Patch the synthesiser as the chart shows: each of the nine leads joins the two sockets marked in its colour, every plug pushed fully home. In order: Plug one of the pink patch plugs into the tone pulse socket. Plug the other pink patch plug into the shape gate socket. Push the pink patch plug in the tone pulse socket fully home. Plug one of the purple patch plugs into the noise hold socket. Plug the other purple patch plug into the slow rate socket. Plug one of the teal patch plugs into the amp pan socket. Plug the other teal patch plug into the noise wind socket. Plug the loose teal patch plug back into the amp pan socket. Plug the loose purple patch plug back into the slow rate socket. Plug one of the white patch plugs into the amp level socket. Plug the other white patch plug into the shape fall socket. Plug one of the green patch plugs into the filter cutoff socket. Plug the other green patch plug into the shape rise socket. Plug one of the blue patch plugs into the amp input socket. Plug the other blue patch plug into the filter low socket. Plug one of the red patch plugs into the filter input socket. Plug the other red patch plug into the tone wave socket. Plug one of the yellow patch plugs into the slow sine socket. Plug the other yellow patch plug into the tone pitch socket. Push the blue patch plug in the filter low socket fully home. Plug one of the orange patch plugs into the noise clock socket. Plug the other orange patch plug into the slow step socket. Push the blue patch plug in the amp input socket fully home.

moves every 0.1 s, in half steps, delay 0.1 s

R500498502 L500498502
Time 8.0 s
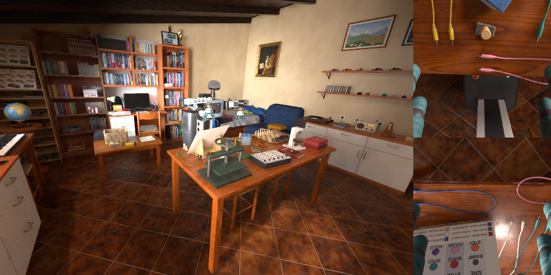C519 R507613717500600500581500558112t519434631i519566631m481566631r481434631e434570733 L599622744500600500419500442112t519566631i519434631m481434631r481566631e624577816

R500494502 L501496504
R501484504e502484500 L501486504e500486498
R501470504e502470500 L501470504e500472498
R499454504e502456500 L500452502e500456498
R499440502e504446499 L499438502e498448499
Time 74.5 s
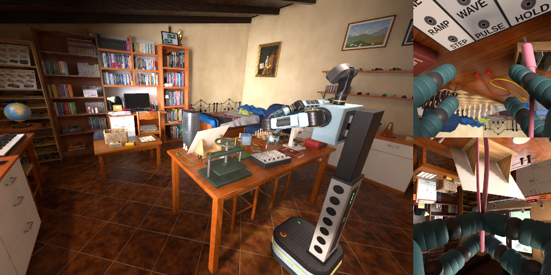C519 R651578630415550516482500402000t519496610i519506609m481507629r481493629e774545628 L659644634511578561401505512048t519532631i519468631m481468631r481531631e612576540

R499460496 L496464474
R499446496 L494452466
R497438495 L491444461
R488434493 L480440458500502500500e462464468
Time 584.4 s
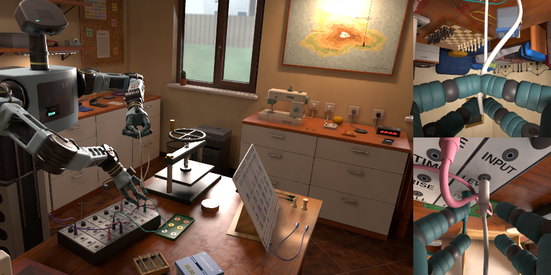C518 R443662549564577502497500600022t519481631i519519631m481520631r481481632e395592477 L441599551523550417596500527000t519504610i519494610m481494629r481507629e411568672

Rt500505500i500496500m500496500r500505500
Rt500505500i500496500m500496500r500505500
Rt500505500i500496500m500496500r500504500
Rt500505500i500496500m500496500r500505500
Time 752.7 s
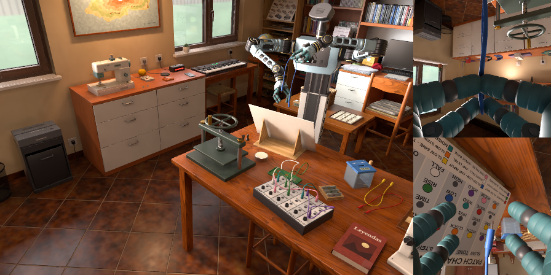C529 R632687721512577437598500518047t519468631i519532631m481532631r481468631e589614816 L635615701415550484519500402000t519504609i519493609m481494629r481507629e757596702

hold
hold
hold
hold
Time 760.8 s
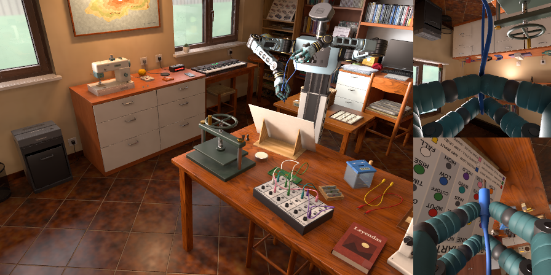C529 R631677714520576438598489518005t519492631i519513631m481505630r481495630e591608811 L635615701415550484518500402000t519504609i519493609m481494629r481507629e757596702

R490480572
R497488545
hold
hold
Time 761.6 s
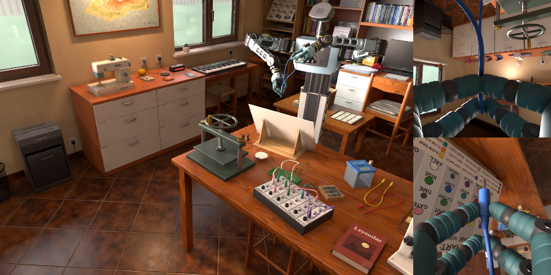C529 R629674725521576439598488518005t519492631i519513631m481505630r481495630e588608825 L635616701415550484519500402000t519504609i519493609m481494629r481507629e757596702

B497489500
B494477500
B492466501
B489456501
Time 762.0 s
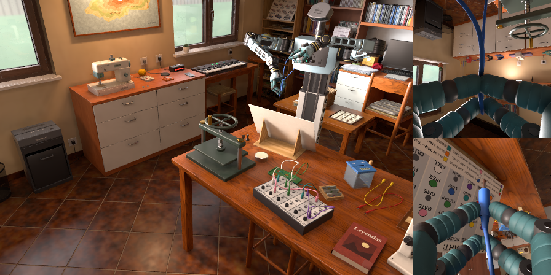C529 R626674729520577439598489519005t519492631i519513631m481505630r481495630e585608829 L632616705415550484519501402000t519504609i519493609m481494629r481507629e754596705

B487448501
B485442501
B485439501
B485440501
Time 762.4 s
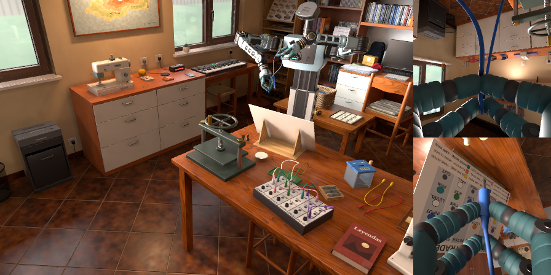C529 R610674747521576439598488519005t519492631i519513631m481505630r481495630e571608845 L615615723415550484519500402000t519504609i519493609m481494629r481507629e740596722

B485443500
R502500500 B486447500
B489455501
B491465501
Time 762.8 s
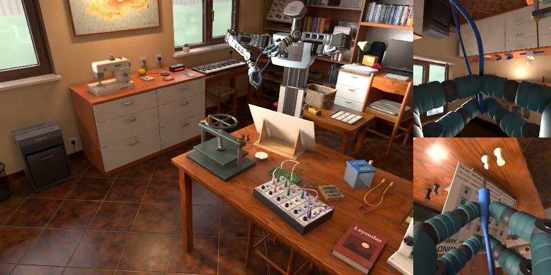C529 R593674766521576439597488519005t519492631i519513631m481505630r481495630e554608864 L599615742415550484519500402000t519504609i519493609m481494629r481507629e724596741

B494476500
B497487500
B501494500
B506492500
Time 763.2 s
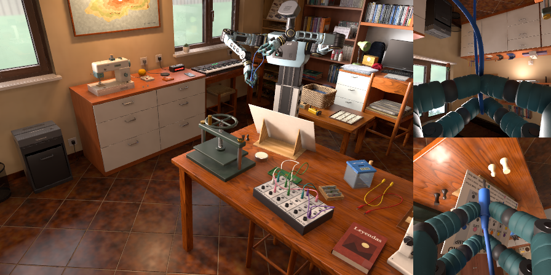C529 R587674773521576439597488519005t519492631i519513631m481505630r481495630e546608871 L593615749415550483519500402000t519504609i519493609m481494629r481507629e716597749

B512483500
B518474500
B524466500
B528459500
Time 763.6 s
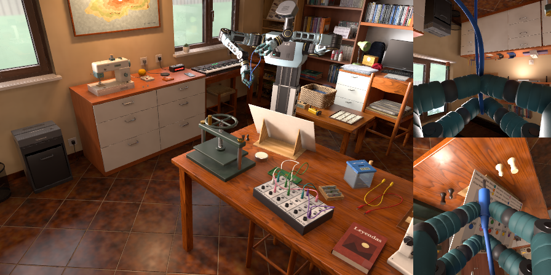C529 R579674772521577439598489519005t519492631i519513631m481505630r481495630e538608872 L584615748415550484519500402000t519504609i519493609m481494629r481507629e708596749

B532454500
B535449500
B538446500
B539444500
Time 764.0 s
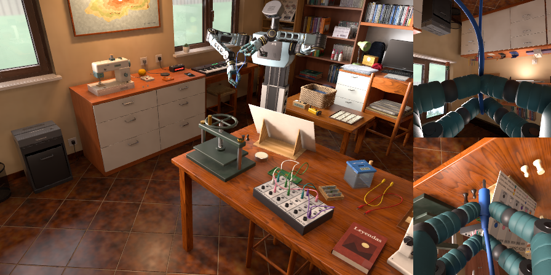C529 R553674772521576439597489519005t519492631i519513631m481505630r481495630e515608871 L559615748415550484519500402000t519504609i519493609m481494629r481507629e685596749

B539443500
B539442500
B538444500
B536448500
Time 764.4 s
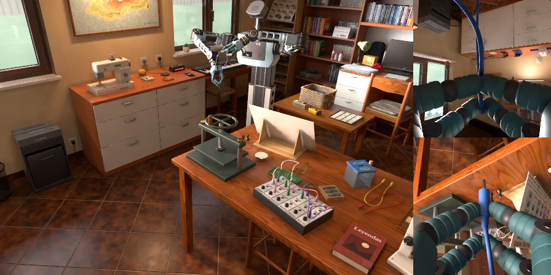C529 R523674772521576439597488519005t519492631i519513631m481505630r481495630e486608871 L529616748415550484519500402000t519504609i519493609m481494629r481507629e655596749

B533452500
B530457500
B525464500
B520471500
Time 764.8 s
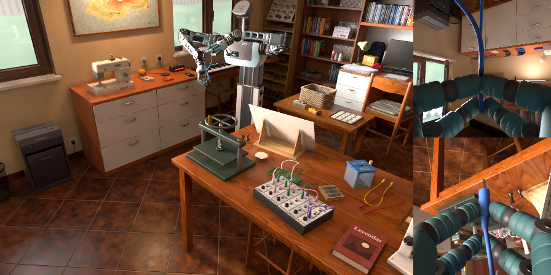C529 R499674771521576439597488519005t519492631i519513631m481505630r481495630e460608871 L504616747415550483519500402000t519504609i519493609m481494629r481507629e630596749

B514479500
B509488500
B504495500
B505498500
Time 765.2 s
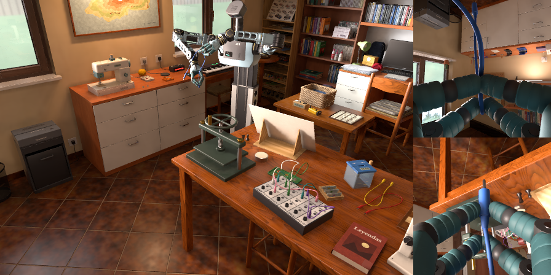C529 R489674771521576439597488519005t519492631i519513631m481505630r481495630e449608871 L495616747415550483519500402000t519504609i519493609m481494629r481507629e619596748

B511497500
B519494500
R492504497 B526491500
B533489500
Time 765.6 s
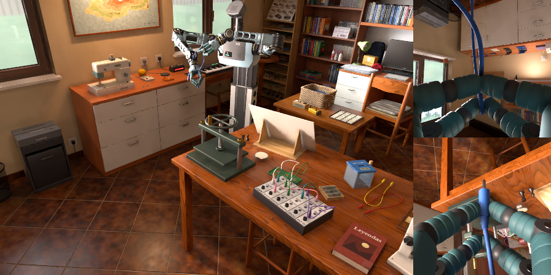C529 R486674768521576439598489519005t519492631i519513631m481505630r481495630e445608868 L492615744415550483519500402000t519504609i519493609m481494629r481507629e615596745

B539487500
B544486500
B548485500
B552483500
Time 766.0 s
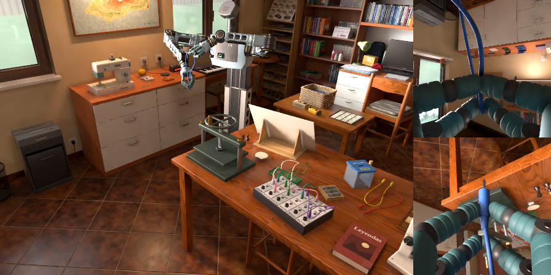C529 R471674756521576439597488519005t519492631i519513631m481505630r481495630e432608858 L477615733415550484519500402000t519504609i519493609m481494629r481507629e601596735

B554482500
B556482500
B556481499
B556481499
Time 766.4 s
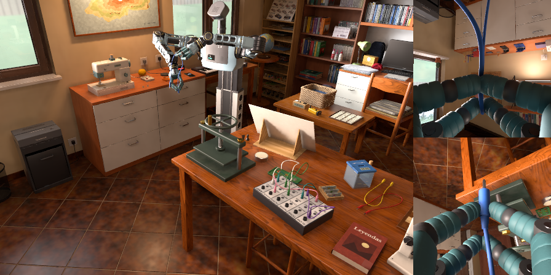C529 R452674741521576439597488519005t519492631i519513631m481505630r481495630e413608843 L457616717415550484519500402000t519504609i519493609m481494629r481507629e583596721

B554482500
B552483500
B549484500
B544486500
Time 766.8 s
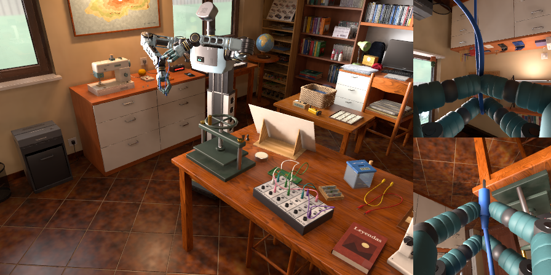C529 R432674727521576439597488519005t519492631i519513631m481505630r481495630e393608829 L438616703415550484519500402000t519504609i519493609m481494629r481507629e563596706

B539488500
B533489500
B527491500
B520493500
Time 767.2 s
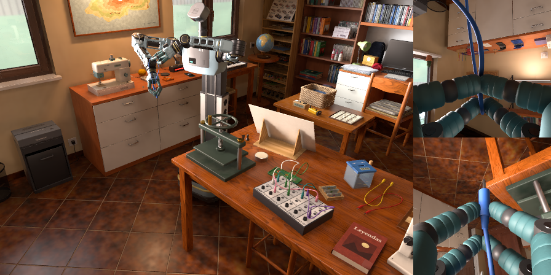C529 R419674717521576439597488519005t519492631i519513631m481505630r481495630e379608818 L425616693415550484519500402000t519504609i519493609m481494629r481507629e549596695

Rt500514493 B512496500
B505498500
hold
B501500500
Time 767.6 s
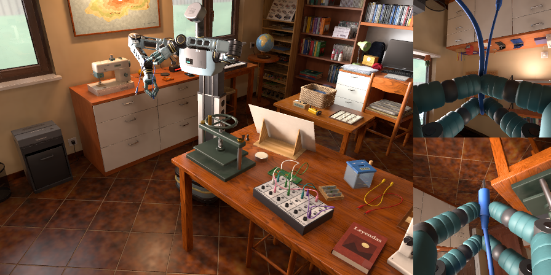C529 R415674714521576439597488519005t519492631i519513631m481505630r481495630e374608814 L421616690415550484519500402000t519504609i519493609m481494629r481507629e544596691

B502500500
B503499500
B505498500
B506498500
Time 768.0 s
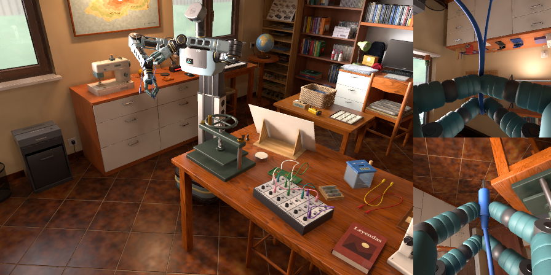C529 R415674713521576439598489519005t519492631i519513631m481505630r481495630e374608813 L421615689415550484519500402000t519504609i519493609m481494629r481507629e543596690

B506498500
B507498500
B508497500
B508497500
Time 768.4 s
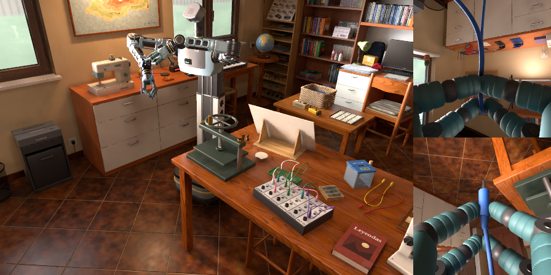C529 R413674712521576439598488519005t519492631i519513631m481505630r481495630e372608812 L418615688415550484519500402000t519504609i519493609m481494629r481507629e541596689

B509497500
B509497499
B510497499
B510497500
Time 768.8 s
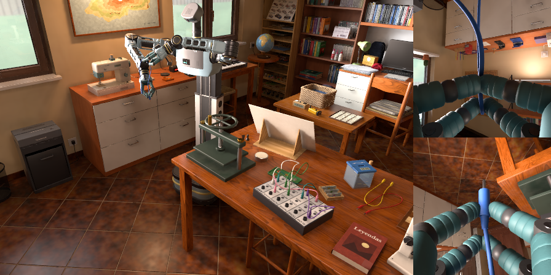C529 R409674709521576439598488519005t519492631i519513631m481505630r481495630e368608809 L415616685415550484519500402000t519504609i519493609m481494629r481507629e538596686

B510497500
B510497500
B511496500
B511496500
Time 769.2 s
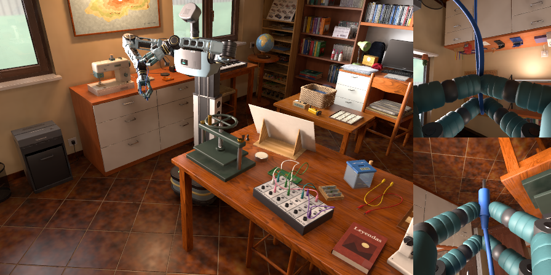C529 R406674706521576439598488519005t519492631i519513631m481505630r481495630e365608807 L411615682415550484519500402000t519504609i519493609m481494629r481507629e534596683

B510497500
B510497500
B509497500
B509497500
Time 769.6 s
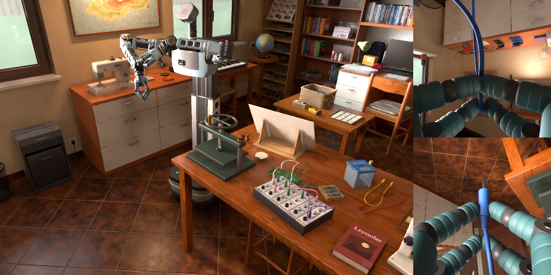C529 R402674704521576439598488519005t519492631i519513631m481505630r481495630e361608804 L407615680415550484519500402000t519504609i519493609m481494629r481507629e531596681

B508497500
B508497500
B507498500
B506498500
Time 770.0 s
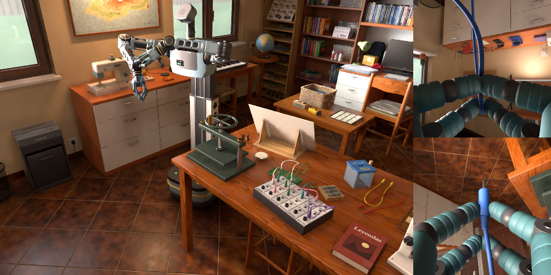C529 R399674701521576439598488519005t519492631i519513631m481505630r481495630e358608802 L405615677415550484519500402000t519504609i519493609m481494629r481507629e528596678

B505498500
B505499500
B504499500
hold
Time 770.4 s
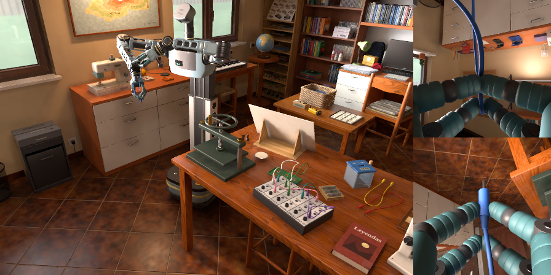C529 R397674700521576439598488519005t519492631i519513631m481505630r481495630e356608800 L403615676415550484519500402000t519504609i519493609m481494629r481507629e526596677

B501499500
hold
hold
hold
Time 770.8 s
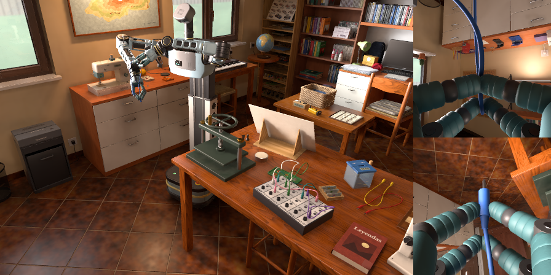C529 R397674700521576439598488519005t519492631i519513631m481505630r481495630e356608800 L402615676415550484519500402000t519504609i519493609m481494629r481507629e525596677

B501500500
B502500500
hold
B502499500
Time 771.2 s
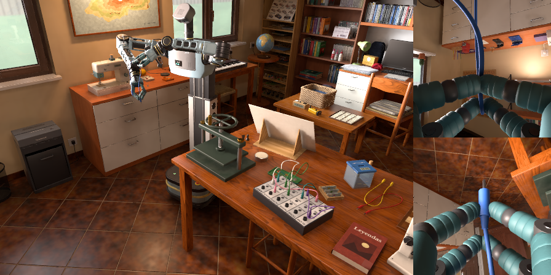C529 R397674699521576439598488519005t519492631i519513631m481505630r481495630e355608799 L402615675415550484519500402000t519504609i519493609m481494629r481507629e525596676

B503499500
B503499500
B503499500
B503499500
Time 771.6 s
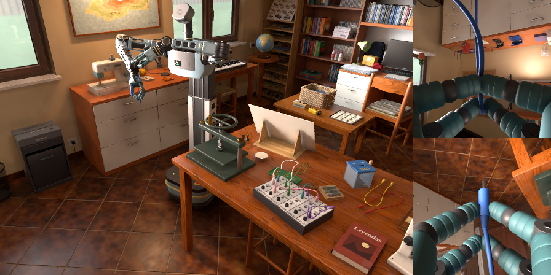C529 R396674699521576439598488519005t519492631i519513631m481505630r481495630e355608799 L401615675415550484519500402000t519504609i519493609m481494629r481507629e524596676

B503499500
Ri500474486 B504499500
B504499500
B504498500
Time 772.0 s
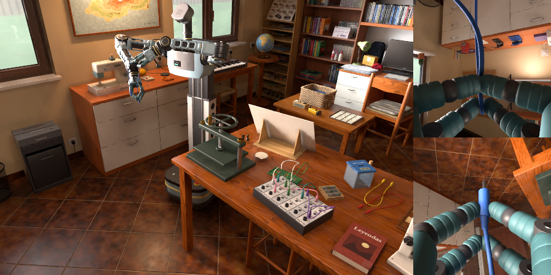C529 R394674698521576439598488519005t519492631i519513631m481505630r481495630e353608798 L400615674415550484519500402000t519504609i519493609m481494629r481507629e523596675

B504498500
B505498500
B505499500
B505499500
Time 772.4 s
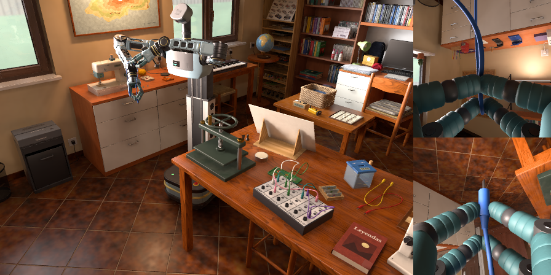C529 R393674697521576439598488519005t519492631i519513631m481505630r481495630e352608797 L398615673415550484519500402000t519504609i519493609m481494629r481507629e521596674

B505499500
B505498500
B505498500
B506498500
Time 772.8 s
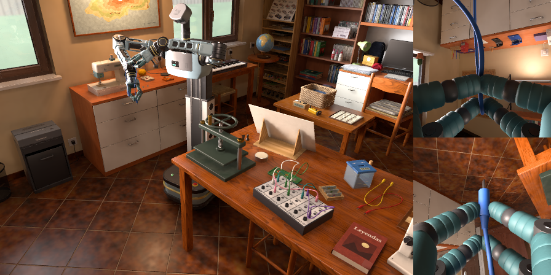C529 R391674695521576439598488519005t519492631i519513631m481505630r481495630e350608795 L397615671415550484519500402000t519504609i519493609m481494629r481507629e520596672

B506498500
B505498500
B505498500
B505498500
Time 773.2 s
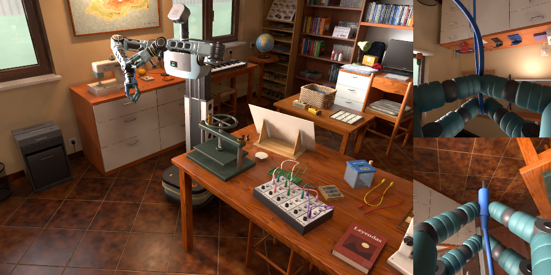C529 R389674694521576439598488519005t519492631i519513631m481505630r481495630e348608794 L394616670415550484519500402000t519504609i519493609m481494629r481507629e518596671

B505499500
B505499500
B505498500
B505498500
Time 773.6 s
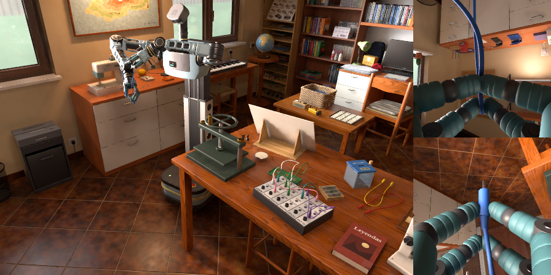C529 R387674692521576439598488519005t519492631i519513631m481505630r481495630e346608792 L393615668415550484519500402000t519504609i519493609m481494629r481507629e516596669

B505499500
B505499500
B504498500
B504498500
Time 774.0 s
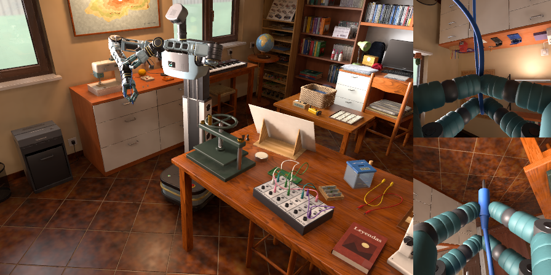C529 R386674691521576439598488519005t519492631i519513631m481505630r481495630e345608791 L391615667415550484519500402000t519504609i519493609m481494629r481507629e514596668

B504499500
B503499500
B503499500
B503499500
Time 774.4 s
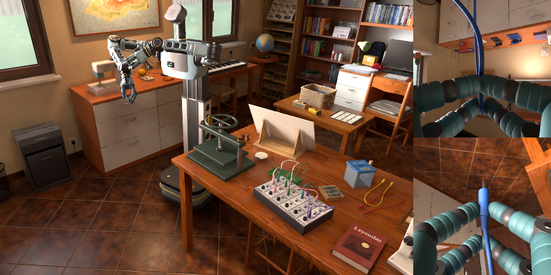C529 R384674690521576439598488519005t519492631i519513631m481505630r481495630e343608790 L390616666415550484519500402000t519504609i519493609m481494629r481507629e513596667

B503499500
hold
B502500500
hold
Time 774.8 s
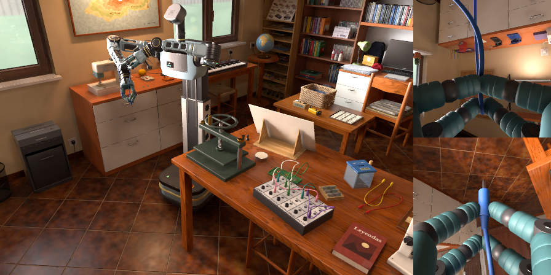C529 R383674689521576439598488519005t519492631i519513631m481505630r481495630e342608789 L389616665415550484519500402000t519504609i519493609m481494629r481507629e512596666

B501499500
hold
hold
B502500500
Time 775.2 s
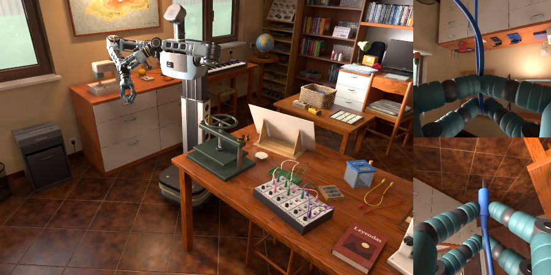C529 R383674689521576439598488519005t519492631i519513631m481505630r481495630e342608789 L389615665415550484519500402000t519504609i519493609m481494629r481507629e511596666

B506498500
B514496500
B523493500
B532490499
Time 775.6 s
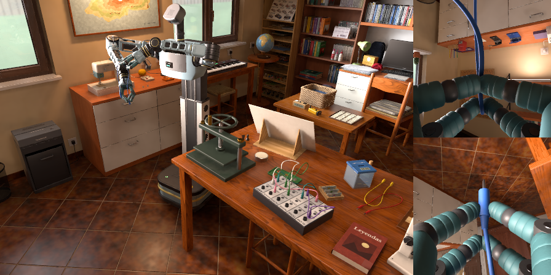C529 R381674687521576439598489519005t519492631i519513631m481505630r481495630e340608787 L386615663415550484519500402000t519504609i519493609m481494629r481507629e509596664

B539487499
B545485500
B549484500
B552483500
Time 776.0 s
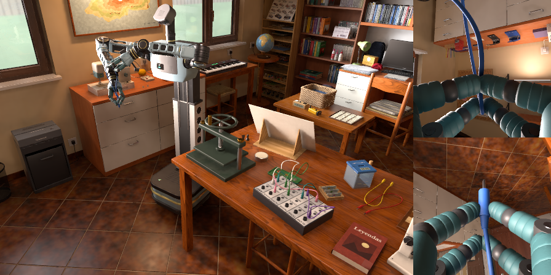C529 R365674675521576439598488519005t519492631i519513631m481505630r481495630e327608777 L371616651415550484519500402000t519504609i519493609m481494629r481507629e496596654

B554482500
B554482500
B552483499
B549484499
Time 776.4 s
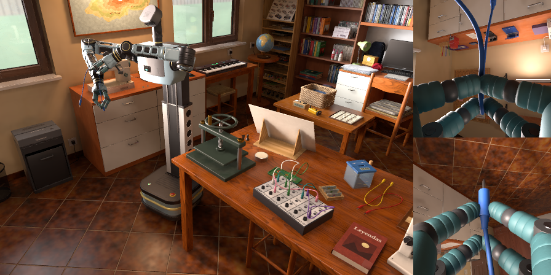C529 R346674661521576439598488519005t519492631i519513631m481505630r481495630e308608763 L352616637415550484519500402000t519504609i519493609m481494629r481507629e477596639

B545485500
B538487500
B531490500
B523493500
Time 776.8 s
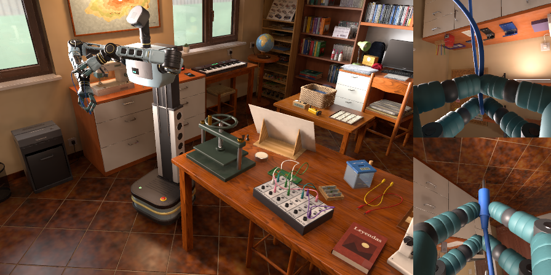C529 R331674650521576439598488518005t519492631i519513631m481505630r481495630e292608751 L336616625415550484519500402000t519504609i519493609m481494629r481507629e461596627

B514495500
B506498500
B502499502
B503499504
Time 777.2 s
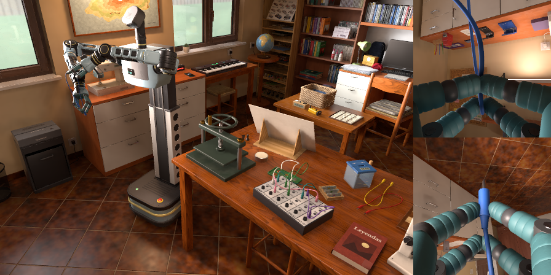C529 R326674646521576439598488519005t519492631i519513631m481505630r481495630e286608747 L332616622415550484519500402000t519504609i519493609m481494629r481507629e455596623

B505498507
B507497509
B509497510
B509496511
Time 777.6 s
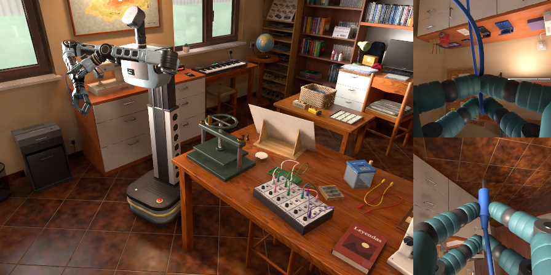C529 R327674643522576439597488521005t519492631i519513631m481505630r481495630e284608743 L333615619415550482521500402000t519504609i519493609m481494629r481507629e455596623

B509496511
B508497510
B506498507
B504499505
